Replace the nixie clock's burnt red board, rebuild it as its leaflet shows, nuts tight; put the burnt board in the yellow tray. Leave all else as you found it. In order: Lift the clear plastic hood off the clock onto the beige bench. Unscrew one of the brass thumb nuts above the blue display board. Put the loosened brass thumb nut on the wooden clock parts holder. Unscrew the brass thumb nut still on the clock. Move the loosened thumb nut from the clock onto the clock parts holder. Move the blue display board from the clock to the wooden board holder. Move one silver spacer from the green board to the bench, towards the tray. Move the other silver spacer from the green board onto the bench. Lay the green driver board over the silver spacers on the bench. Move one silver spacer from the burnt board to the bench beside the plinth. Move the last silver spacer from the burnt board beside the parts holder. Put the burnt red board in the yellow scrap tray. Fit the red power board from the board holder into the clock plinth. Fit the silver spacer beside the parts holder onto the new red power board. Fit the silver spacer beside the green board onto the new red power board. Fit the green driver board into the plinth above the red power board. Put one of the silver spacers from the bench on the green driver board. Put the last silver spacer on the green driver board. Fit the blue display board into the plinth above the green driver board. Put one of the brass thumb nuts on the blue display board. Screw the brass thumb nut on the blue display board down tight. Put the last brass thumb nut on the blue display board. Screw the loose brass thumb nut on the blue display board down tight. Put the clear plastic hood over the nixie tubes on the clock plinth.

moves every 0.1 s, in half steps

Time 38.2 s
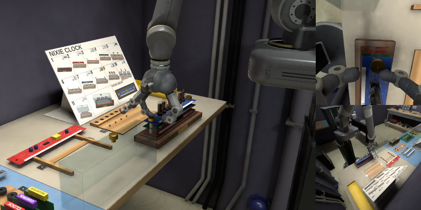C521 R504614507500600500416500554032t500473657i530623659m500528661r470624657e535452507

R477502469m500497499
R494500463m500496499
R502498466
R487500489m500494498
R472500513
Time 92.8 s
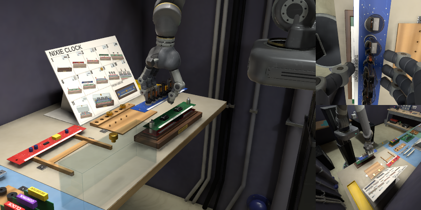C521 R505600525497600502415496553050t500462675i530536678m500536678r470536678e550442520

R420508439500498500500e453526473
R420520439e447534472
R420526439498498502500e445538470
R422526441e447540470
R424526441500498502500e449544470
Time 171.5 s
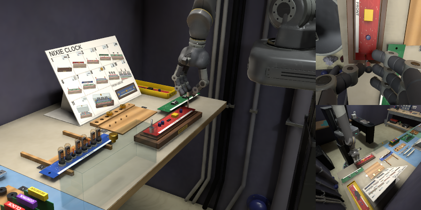C521 R535606562491599505416490553012t500481676i530515677m500517679r470515677e564443543

hold
hold
R500504500
R500508498
R500508498
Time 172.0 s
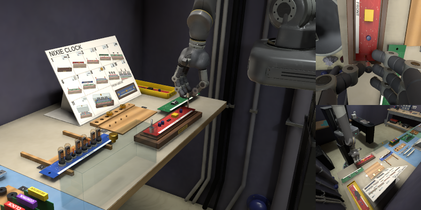C521 R535607562491599505416490553012t500481676i530515677m500517679r470515677e563443544

R500506500
R500506500
R500506500
hold
hold
hold
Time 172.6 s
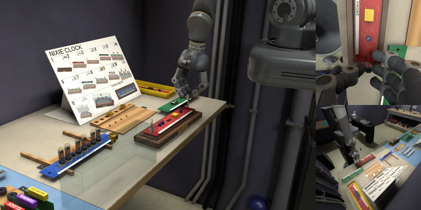C521 R535609562491599505416490553012t500481676i530515677m500517679r470515677e562444544

R500514500
R500530500
R500538500
R500536500
R500530500
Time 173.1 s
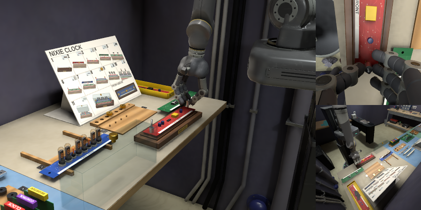C521 R535616562491599505416490553012t500481676i530515677m500517679r470515677e555450547

R500522500t500502499m500496499
R500512500t500501500m500499500
Rt500499500i500501500m500501500r500501500
Rt500498500i500503500m500502500r500503500
Rt500496500i500504500m500504500r500504500
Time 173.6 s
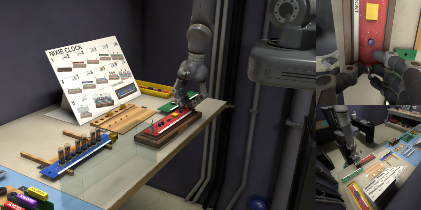C521 R535619562491599505416490553014t500480676i530515677m500518679r470516677e552453548

Rt500496500i500505500m500504500r500505500
Ri500504500m500504500
Rt500498500i500504501r500503501
hold
Rt500499500m500500499
Rr500501500
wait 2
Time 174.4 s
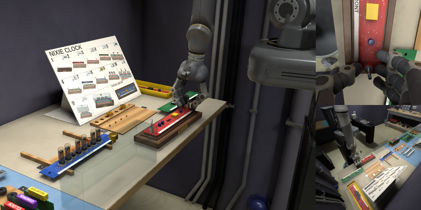C521 R535619562491599505416490553023t500476676i530522678m500523678r470522678e552453548

R500476500t500492500i500508500m500508500r500508500
R500452502t500483500i500517500m500516500r500516500
R498438514t500481500i500519500m500518500r500519500
R496442532r500513500
R491480559498500498500
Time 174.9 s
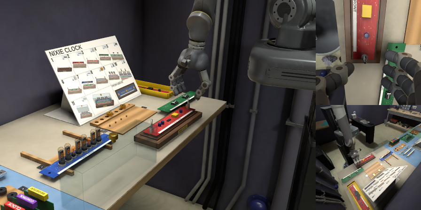C521 R535609564491599506416489553055t500460676i530539678m500538678r470539678e564444545

R487520579496502496500
R484540587496502496500
R484540589498500496500
R487536585498500496500
R489534579498502498500
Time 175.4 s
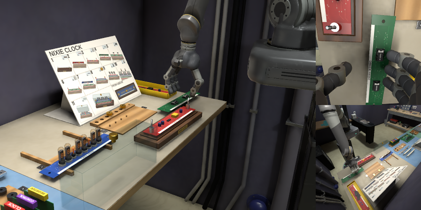C521 R531616589496600503416495554063t500456676i530542678m500542678r470542678e565456563

R491530565
R493520547500500498500
R495508524
hold
R500500500
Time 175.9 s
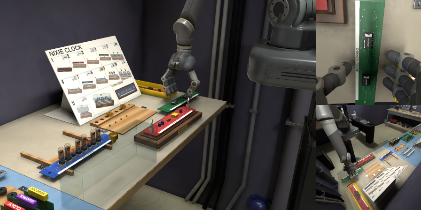C521 R530621599497600502416497554063t500456676i530542678m500542678r470542678e566463570

hold
R500504498
R500520498
R500538498
R500540500
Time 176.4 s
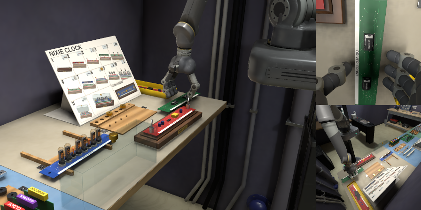C521 R530625599497600502416496554063t500456676i530542678m500542678r470542678e563466571

R500530500
R500516498
hold
hold
Rt500504500i500496500m500496500r500496500
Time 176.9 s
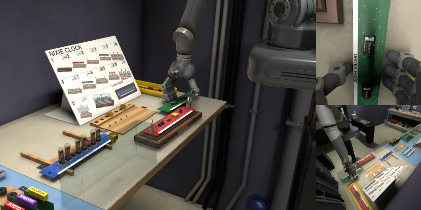C521 R530629599497600502416496554063t500456676i530542678m500542678r470542678e561469573

Rt500505500i500495500m500495500r500495500
Rt500505500i500495500m500495500r500495500
Rt500505500i500495500m500495500r500495500
Rt500505500i500495500m500495500r500495500
Rt500504499i500498499m500499499r500498499
Rt500512497i500495499m500496499r500496499
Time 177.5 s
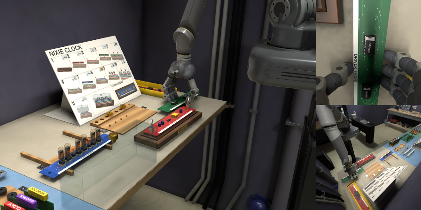C521 R530629599497600502416496554053t500460676i530536678m500536678r470536678e561469573

Rt500519495i500492498m500492498r500492498
Rt500520495i500490498m500490498r500491498
Rt500520495i500489498m500489498r500489498
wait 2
R500486500
R498470496
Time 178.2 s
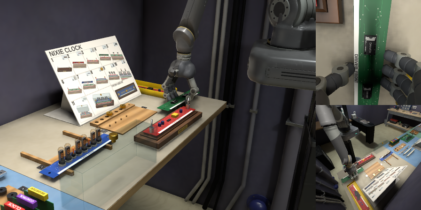C521 R530627599497600502416496554050t500462676i530536678m500536678r470536678e562469572

R496452479
R493442457
R487444436
R485450422
R485452416
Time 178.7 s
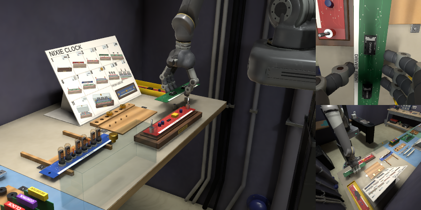C521 R527614586497600503416496554050t500462676i530536678m500536678r470536678e562455560

R485454416
R484462412498498500500
R482472409
R482484407
R482494405
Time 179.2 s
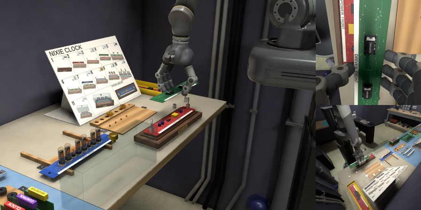C521 R522605558497600502416496554050t500462676i530536678m500536678r470536678e559445542

R483498403
R482500405
R485508414498498500500
R486518426
R493526455
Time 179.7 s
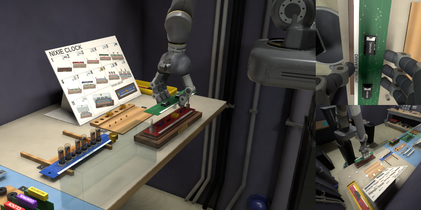C521 R517607535497600502415496553050t500462676i530536678m500536678r470536678e550444527

R498528484
R498518498
hold
hold
hold
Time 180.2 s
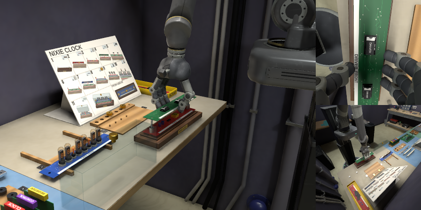C521 R517611534497600501415497553050t500462676i530536678m500536678r470536678e546447527

hold
R500502502
R500506500
R500506500
R502506500
R502506500
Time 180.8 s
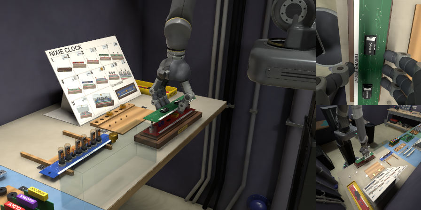C521 R517612534497600501415497553050t500462676i530536678m500536678r470536678e544448527

hold
hold
hold
R500514500
R500528500
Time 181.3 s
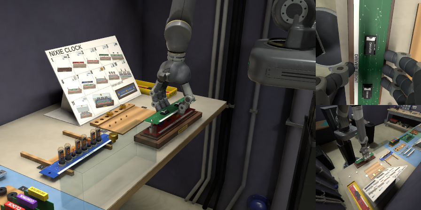C521 R517615534497600501415497553050t500462676i530536678m500536678r470536678e543449527

R500530500
R500524500502500500500t500514497i500491499m500492499r500492499
Rt500505499i500497499m500497499r500497499
Rt500499500i500501500m500501500r500501500
R500500500t500498500i500502500m500502500r500502500
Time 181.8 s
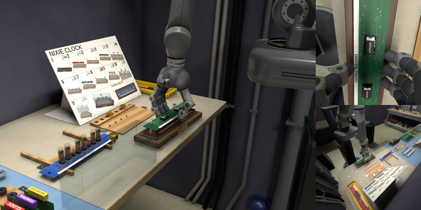C521 R517619534497600502415496553053t500461676i530537678m500537678r470537678e538453527

Rt500497500i500503500m500503500r500503500
Rt500496500i500504500m500504500r500504500
Rt500495500i500504500m500504500r500504500
Rt500497500
Rt500498500
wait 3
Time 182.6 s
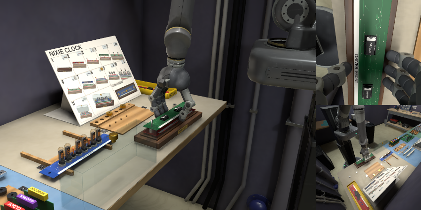C521 R517619534497600502415496553063t500456676i530542678m500542678r470542678e538453526

R500474500
R500446500t500504500i500496500m500496500r500496500
R502424502t500512500i500488500m500488500r500488500
R505416509t500512500i500488500r500488500e588444506
R510440539t500512500i500488500m500488500r500488500e574464526
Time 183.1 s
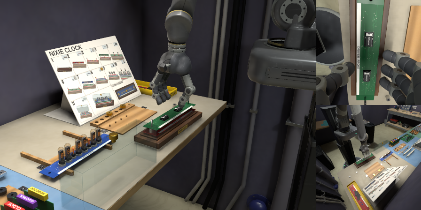C521 R518603535496600502415496553046t500464676i530533678m500533678r470533678e553442526

R518476572500500500500t500512500i500489500m500489500r500489500
R522504589500500502500t500504499i500497499m500498500r500498500
R524516595t500502500i500497500m500498500r500498500
R526520595502500502500t500503499i500498499m500498499r500498499
R526522593t500511497i500494498m500494498r500493498
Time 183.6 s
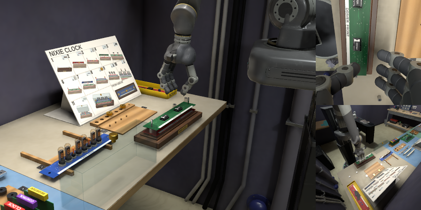C521 R524603558495600503415494553029t500472675i530524678m500525678r470525678e561443541

R524526591502502502500t500501500i500499500m500500501r500499500
R524530591t500506499i500497500m500497500r500497500
R524536589504500502500t500498502i500501501m500500501r500501501
R523540587t500503500i500499500m500498500r500498500
R523540585502500502500t500498502i500501501m500500501r500501501
